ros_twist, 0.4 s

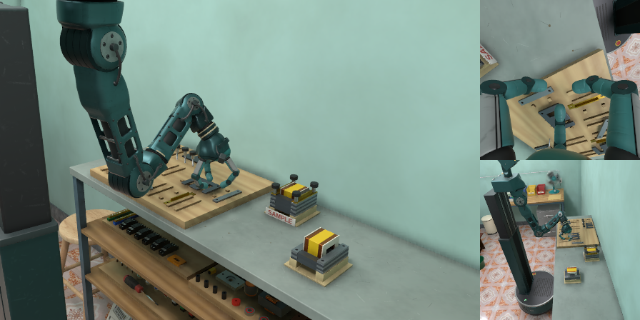R 426 36 103, 0 -1 -100, -63 78 -1, 43, tips 0 -31 139, 26 15 136, -25 15 135. Base. Camera -315 -943 665, 61 71 -36, 77 -64 5

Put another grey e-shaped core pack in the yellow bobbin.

twist: {linear: {x: -0.042, y: 0.271, z: -0.012}, angular: {x: 0.00, y: 0.00, z: 0.56}}
gripper: {position: 0.028}
thumb: {thumb_x: 0.000, thumb_y: 0.012, thumb_z: -0.011}
index: {index_x: -0.010, index_y: -0.004, index_z: -0.006}
middle: {middle_x: 0.009, middle_y: -0.005, middle_z: -0.004}
cmd_vel: {linear: {x: 0.000, y: 0.000}, angular: {z: 0.000}}
